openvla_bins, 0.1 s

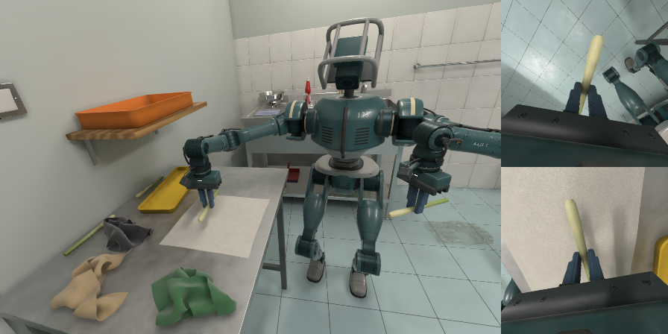R -148 130 819, 10 90 41, -98 2 20, 14. L 461 112 654, 10 90 42, -26 -38 89, 15. Base. Camera 1330, -10 -90 -42

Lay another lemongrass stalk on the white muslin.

128 133 127 129 133 130 22 128 128 128 128 128 128 24 128 128 128
